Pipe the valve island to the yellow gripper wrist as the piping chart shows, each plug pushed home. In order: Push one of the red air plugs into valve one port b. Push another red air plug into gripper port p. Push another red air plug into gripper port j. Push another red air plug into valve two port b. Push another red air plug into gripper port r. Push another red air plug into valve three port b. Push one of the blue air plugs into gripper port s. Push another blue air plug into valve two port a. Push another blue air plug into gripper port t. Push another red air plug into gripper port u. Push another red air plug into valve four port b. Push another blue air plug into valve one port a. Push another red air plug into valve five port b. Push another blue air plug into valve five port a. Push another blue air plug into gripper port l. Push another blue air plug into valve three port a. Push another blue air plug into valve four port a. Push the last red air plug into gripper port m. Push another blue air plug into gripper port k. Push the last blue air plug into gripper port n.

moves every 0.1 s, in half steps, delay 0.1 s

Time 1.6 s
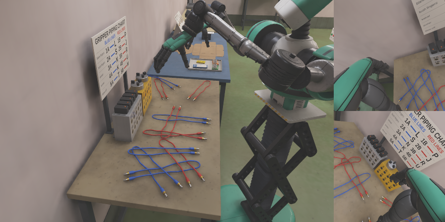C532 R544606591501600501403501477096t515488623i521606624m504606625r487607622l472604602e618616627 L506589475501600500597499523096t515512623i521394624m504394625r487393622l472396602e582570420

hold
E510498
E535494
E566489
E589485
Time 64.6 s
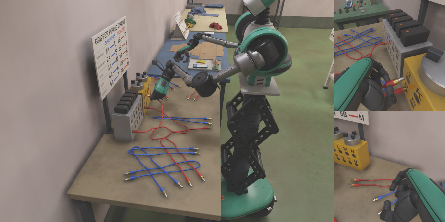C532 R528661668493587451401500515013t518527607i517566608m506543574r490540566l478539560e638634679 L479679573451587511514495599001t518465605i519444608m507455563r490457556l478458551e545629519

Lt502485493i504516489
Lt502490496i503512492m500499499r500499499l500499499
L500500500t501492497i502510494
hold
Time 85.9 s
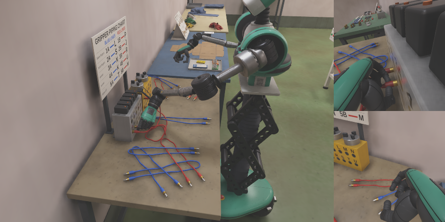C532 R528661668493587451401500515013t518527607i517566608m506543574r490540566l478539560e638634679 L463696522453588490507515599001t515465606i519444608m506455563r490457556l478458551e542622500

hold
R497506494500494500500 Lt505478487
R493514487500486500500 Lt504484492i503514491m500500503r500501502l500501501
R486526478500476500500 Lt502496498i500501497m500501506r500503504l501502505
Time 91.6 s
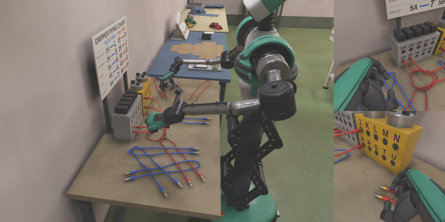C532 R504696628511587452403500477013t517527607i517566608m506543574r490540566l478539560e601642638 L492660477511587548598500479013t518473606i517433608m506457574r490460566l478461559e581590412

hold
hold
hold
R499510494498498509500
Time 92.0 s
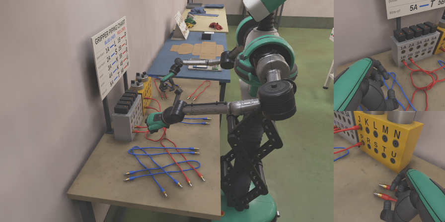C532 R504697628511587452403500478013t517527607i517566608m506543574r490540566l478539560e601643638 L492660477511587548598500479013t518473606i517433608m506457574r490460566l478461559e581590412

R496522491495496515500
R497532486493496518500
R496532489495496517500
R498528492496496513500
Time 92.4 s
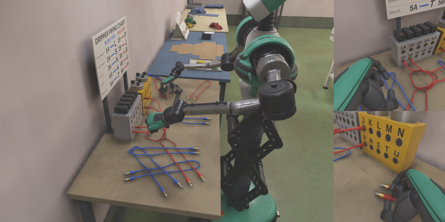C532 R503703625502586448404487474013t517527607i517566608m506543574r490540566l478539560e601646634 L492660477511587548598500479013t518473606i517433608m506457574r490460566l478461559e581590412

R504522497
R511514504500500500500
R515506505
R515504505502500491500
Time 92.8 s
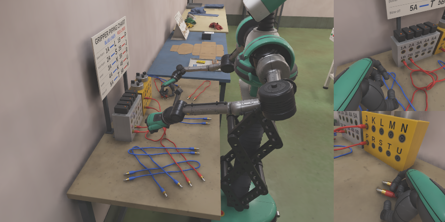C532 R504705625501585448405485474013t517527607i517567608m506543574r490540566l478539560e601646633 L492660477511587548598500479013t518473606i517433608m506457574r490460566l478461559e581590412

R509500504505500483500
R502498502506500478500
R498498498504502479500
hold
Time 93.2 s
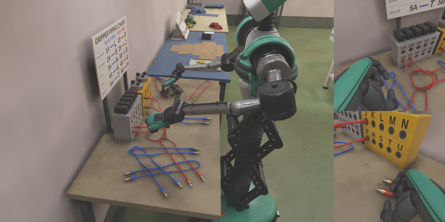C532 R506704626511586451403497474013t517527607i517566607m506543574r490540566l478539560e600645635 L492660477511587548598500479013t518473606i517433608m506457574r490460566l478461559e581590412

R500502500501500494500
hold
hold
hold
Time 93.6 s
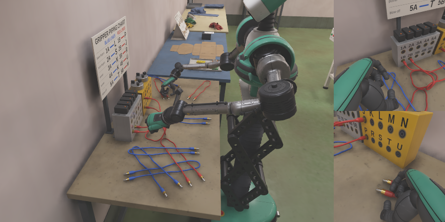C532 R506704626512586451403499474013t517527607i517566607m506543574r490540566l478539560e599644635 L492660477511587548598500479013t518473606i517433608m506457574r490460566l478461559e581590412

R500506500502500498500i500501501
R495508497502498498500
R493512495502496498500t500503500i500498501
R493518493501496496500t500505500i500496501
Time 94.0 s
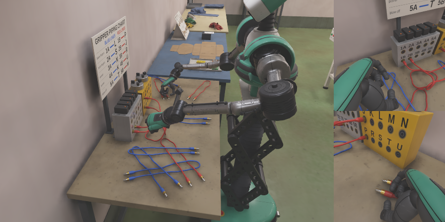C532 R505704626512587452404499473012t518527607i518565607m506543574r490540566l478539560e598644635 L493660477511587548598500479013t518473606i517433608m506457574r490460566l478461559e581590412

R497524494i500496501
Rt500503500i500497501
Rt500502500i500497502
Rt500502500i500498502
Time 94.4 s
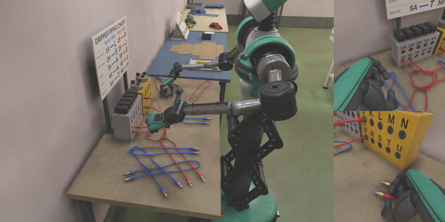C532 R504705626512587452404498473003t518532607i519556606m506543574r490540566l478539560e596644634 L493660477511587548598500479013t518473606i517433608m506457574r490460566l478461559e581590412

Rt500499499i499503502
Rt501508495i500497498m500500498r500500498l501500498
Rt502517490i502490494m500500497r500500497
Rt503522486i503485491m500500497l501500497
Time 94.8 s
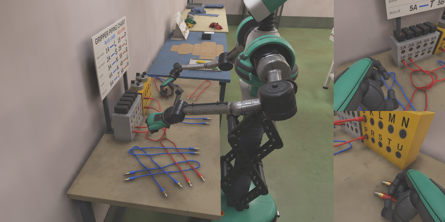C532 R504705625513587452404499472002t518532607i519554603m506543573r490540565l479539559e596644634 L493660477511587548598500479013t518473606i517433608m506457574r490460566l478461559e581590412

R502512498t501512494i501493497m500500499r500500499l500500499
R500498498t499500500i499503505m500500502r500500502l500500501
R500492498t499496501i498509506
R500494498t499495501i499509506l500500502
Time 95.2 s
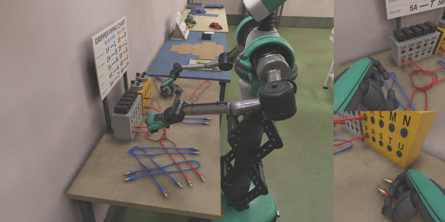C532 R504705625515587452404501472001t518532607i520553602m506543573r490540566l479539559e597644634 L492660477511587548598500479013t518473606i517433608m506457574r490460566l478461559e581590412

R502496500t499494501i499507503
R502496500i499505502
R500494500t499497499i498509502
R500490500t500499499i498511503m500500501
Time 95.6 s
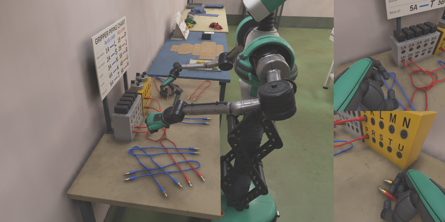C532 R504704625515587452404501472009t517528607i519560605m506543573r490540566l478539560e597644635 L492660477511587548598500479013t518473606i517433608m506457574r490460566l478461559e581590412

R500490500i499508503
Ri499503502
hold
Ri500499500
hold
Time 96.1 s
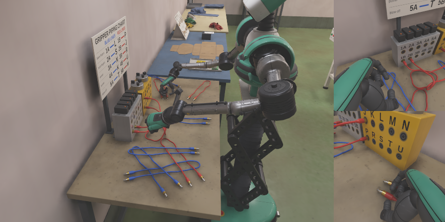C532 R504703625515587452404501472013t518527607i517567608m506543574r490540566l478539560e597643635 L492660477511587548598500479013t518473606i517433608m506457574r490460566l478461559e581590412

R500500500502502500500
R498502500508508500500
R498502500513514504500
R500504500519520504500
R500506500521522504500
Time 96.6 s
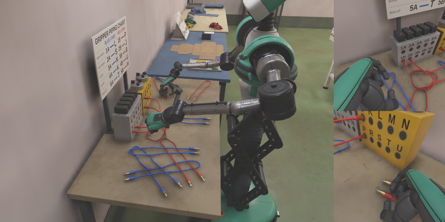C532 R504704625509591459402501481013t518527607i518567608m506543574r490540566l478539560e603645636 L492660477511587548598500479013t518473606i517433608m506457574r490460566l478461559e581590412

R498510500517518503500
R498514500511510502500t500505500i500495500
R500518500
R502520500
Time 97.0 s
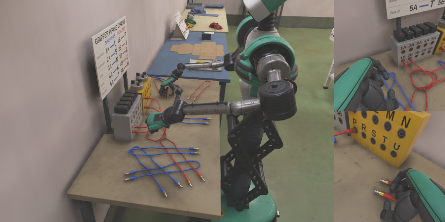C532 R503704626503594467400500490009t518529607i518564607m506543574r490540566l478539560e606645636 L493660477511587548598500479013t518473606i517433608m506457574r490460566l478461559e581590412

R504520499499500496500t500502500i500497501
Ri500497502
Rt500502500
hold
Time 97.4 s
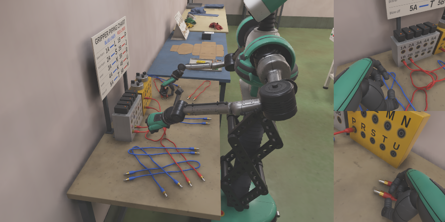C532 R503705626502594467400499491003t518532607i519556606m506543574r490540566l478539560e607646636 L493660477511587548598500479013t518473606i517433608m506457574r490460566l478461559e581590412

Rt500507496i500497499m500500499r500500499l501500499
Rt502516491i502490494m500500497r500500497l501500497
R502512498t501509495i501494497m500500498r500500498l500500499
R502502498t500501499i500500501m500500501r500500501l500500501
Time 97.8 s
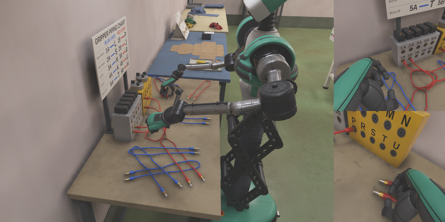C532 R503705626502594467400499491002t518532607i519556605m506543572r490540564l479539558e607646636 L493660477511587548598500479013t518473606i517433608m506457574r490460566l478461559e581590412

R502496498t500498500i499501502
R502496498t500497500i500502501l500500501
R500496498t500496501i500503500
R500494500t500494501i499508500
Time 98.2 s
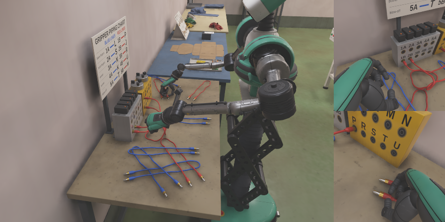C532 R503704626504594467400501490006t518530608i519558607m506543574r490540566l478539559e607645636 L492660477511587548598500479013t518473606i517433608m506457574r490460566l478461559e581590412

R500492500t500497499i499508501
R500488500i499506501
R500490500
Rt500501499
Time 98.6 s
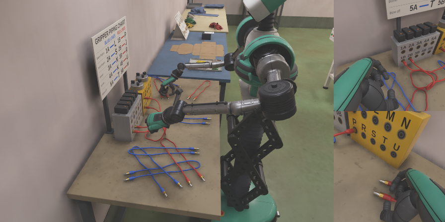C532 R503703626504594467400501490013t518526607i518566608m506543574r490540566l478539559e607645637 L492660477511587548598500479013t518473606i517433608m506457574r490460566l478461559e581590412

hold
hold
R504498501500500510500
R507500503499500518500
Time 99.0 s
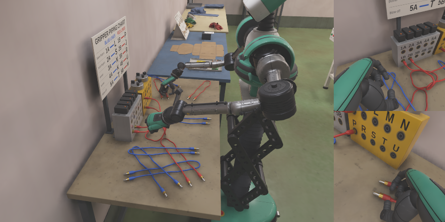C532 R503702626502594467401498490013t518527606i518566608m506543574r490540566l478539559e608645637 L492660477511587548598500479013t518473606i517433608m506457574r490460566l478461559e581590412

R509508502498500521500
R508514500498500519500
R508518500
R510518500
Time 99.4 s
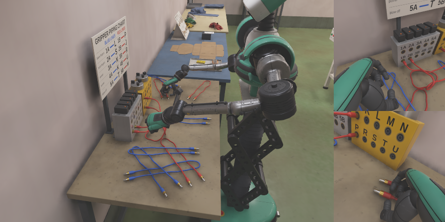C532 R505705626490593465401486490013t518527606i518566608m506543574r490540566l478539559e613647635 L492660477511587548598500479013t518473606i517433608m506457574r490460566l478461559e581590412

R516510501
R523502502
R523500502501500494500t499499501
R516498501500500488500
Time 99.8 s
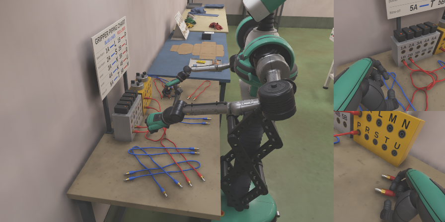C532 R509706626493594466401489490012t517528606i518566608m506543574r490540566l478539559e617647636 L492660477511587548598500479013t518473606i517433608m506457574r490460566l478461559e581590412

R506496501501500482500
R498496500502500479500
R496496501501500485500
hold
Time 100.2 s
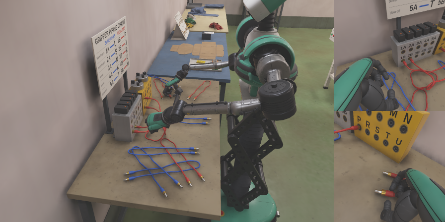C532 R510705626503594466400500490013t517527607i518566608m506543574r490540566l478539559e613645638 L492660477511587548598500479013t518473606i517433608m506457574r490460566l478461559e581590412

R500498500
hold
hold
R498500498500494500500
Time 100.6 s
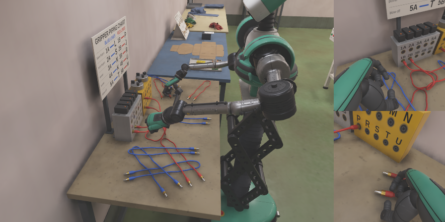C532 R510705626504594466400500490013t517527607i518566608m506543574r490540566l478539559e613645638 L492660477511587548598500479013t518473606i517433608m506457574r490460566l478461559e581590412

R496500499500488502500
R496498499500482502500
R496500501502476500500
R496502501502476500500
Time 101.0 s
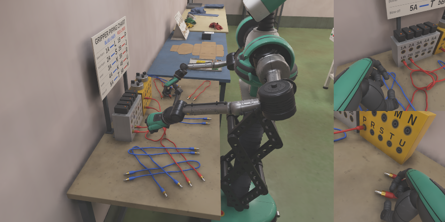C532 R509705626507594468403500478013t517527607i518566608m506543574r490540566l478539559e609644638 L492660477511587548598500479013t518473606i517433608m506457574r490460566l478461559e581590412

R496504499500480500500t501503500i500497500
R498506498500488500500t500505500i500495500
R498506500
Rt500503500i500495500
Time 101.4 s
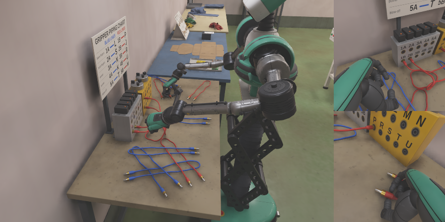C532 R508706626510594469405500468007t517531606i518562608m506543574r490540566l478539559e605644637 L492660477511587548598500479013t518473606i517433608m506457574r490460566l478461559e581590412

R500502502500500500500t500502500i501495500
Rt500502500i501495500
Rt500502500i500499500
Rt500506497i501493496m500500499r500500499l501500499
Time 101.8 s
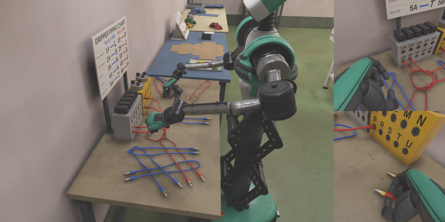C532 R508706626510594469405500468003t518533607i519558608m506543574r490540566l478539559e605644637 L492660477511587548598500479013t518473606i517433608m506457574r490460566l478461559e581590412

Rt501514492i502486491m500500497r500500497l501501498
R500500500t502517490i504483489l501500497
R500494500t501512494i501488493m500500497r500500497l501500497
R500486500t501509496i498491496m500500497r500500497l501500498
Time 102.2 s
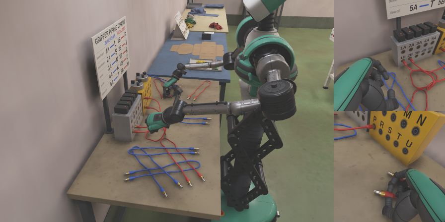C532 R508706626511594469405500468001t517535606i520557607m506543571r490540563l479539556e605644637 L492660477511587548598500479013t518473606i517433608m506457574r490460566l478461559e581590412

R500470500m500500497r500500497l500500498
R502452498m500500497r500500497l500500498
R504434497498502498500m500500497r500500497l500500498e513480526
R507424495497504496500t502510495i502489494m500500497l500501498
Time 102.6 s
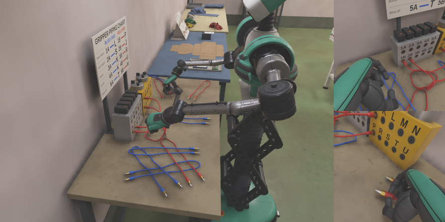C532 R509695626511594468405500469001t517534606i518557608m506544567r490540559l479539553e608642641 L492660477511587548598500479013t518473606i517433608m506457574r490460566l478461559e581590412

R516424487493514493500t502512493i503487492m500500497r500501498l500501498
R524432477488524490500t502515492i503486491
R530442468483534485500t503517490i504484489m500501498l500501499
R534452463481540483500t503518489i504482488r499501499l500501499
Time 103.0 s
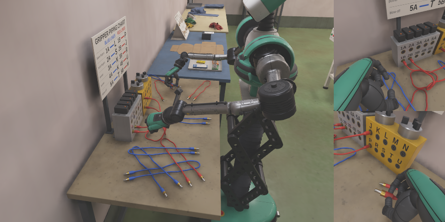C532 R514681620511590458401507489001t518535606i519557607m506544564r491541557l478541552e615638645 L492660477511587548598500479013t518473606i517433608m506457574r490460566l478461559e581590412

R523468461483546487500t503520488i504481487m500501499
R509482460488550492500r499501499l500501499
R494496460493550493500r500502499
R484506460497552494500e505536464
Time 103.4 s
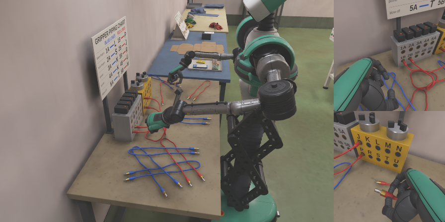C532 R515677613501586450403512519001t518535606i519556608m506545563r490542556l478542551e622640644 L492660477511587548598500479013t518473606i517433608m506457574r490460566l478461559e581590412

R478510459499552496500e494546450
R478508459499552496500
R478506459499554496500
R478508459498554498500
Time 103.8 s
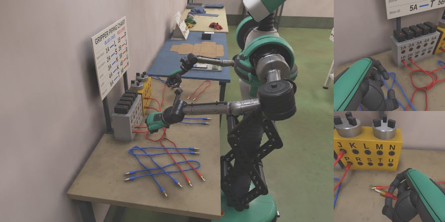C532 R510679604484586452418515555001t518535606i519556608m506545563r490543556l478542551e621649633 L492660477511587548598500479013t518473606i517433608m506457574r490460566l478461559e581590412

R478508457498552498500
R480508457499552496500
R478508457499554496500
R478510457498554498500
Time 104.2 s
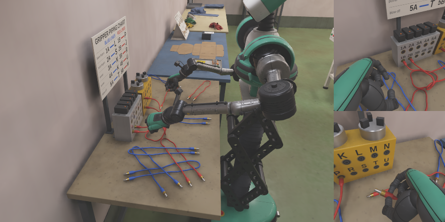C532 R504680595465585461449517584001t518535606i519556608m506545563r490543556l478542551e614657616 L492660477511587548598500479013t518473606i517433608m506457574r490460566l478461559e581590412

R478510457498552498500e455516427
R478508457498552498500e445504449
R478508457498552498500t503518489i504482488e436494465
R478508457498554498500t503516490i503484489m500500499e431488470
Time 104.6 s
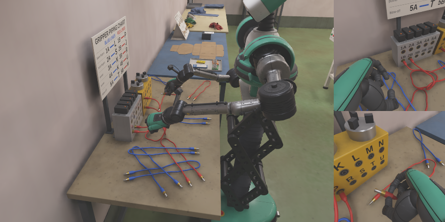C532 R500682588454585473480519596001t518535606i519556608m506545563r490543556l478542551e604659605 L492660477511587548598500479013t518473606i517433608m506457574r490460566l478461559e581590412

R476506460498552498500t502512494i502488493m500501498r500501499e429486461
R474508462498550498500t502510495i502490495m500501499e436486445
R466512470498540498500t502509495e442482444
R458518482498530500500t502509495e442476464
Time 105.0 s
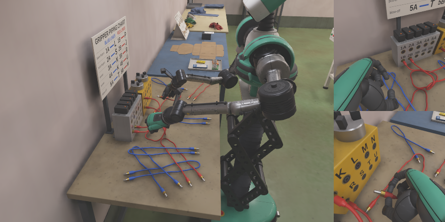C532 R493684581448585489514521597002t518534606i520557608m506546562r490544555l478542550e591656594 L492660477511587548598500479013t518473606i517433608m506457574r490460566l478461559e581590412

R450526495498516500500t502510495i501490494e445472488
R448532506498506500500t502512493i502488492e448472506
R457536510t502514492i503486490m500499501e460476512
R471540510500500500500t502516491i503484489r500499500e475486507
